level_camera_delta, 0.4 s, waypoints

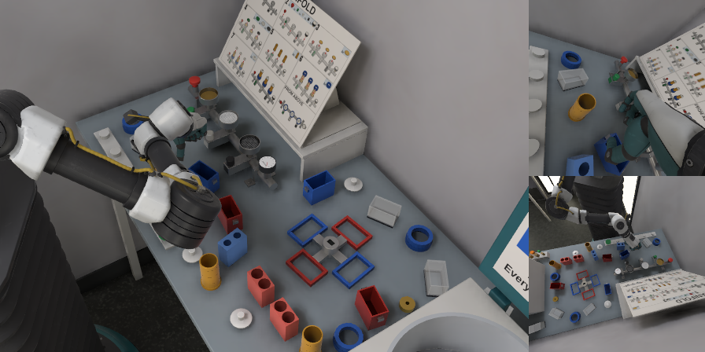R -194 1082 1071, 0 100 1, 15 0 99, 34, tips 15 13 111, 15 81 112, 6 44 74, -10 40 66, -21 39 59. Base. Camera 1186, 0 74 67, 100 0 0

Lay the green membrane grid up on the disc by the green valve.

R488506426500552500501t500500500i500501501m500500500r500500499l500500500 B500500500
